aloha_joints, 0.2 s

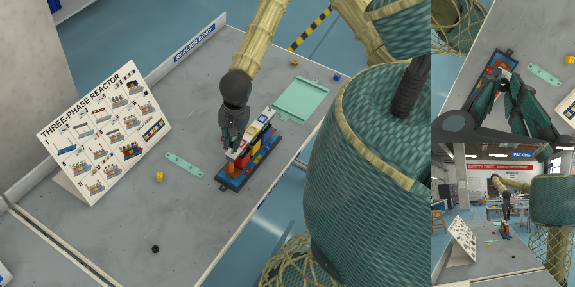R joints 111 21 69 132 -84 -67 -5, 448 62 206, 0 0 -100, 93 37 0, 17. Torso joints 704. Base. Camera -100 744 1253, 43 -47 -77, -74 -68 0
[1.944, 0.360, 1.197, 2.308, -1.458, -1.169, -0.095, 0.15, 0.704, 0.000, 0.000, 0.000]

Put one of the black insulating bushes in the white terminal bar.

[1.940, 0.357, 1.189, 2.308, -1.469, -1.164, -0.091, 0.08, 0.704, 0.000, 0.000, 0.000]
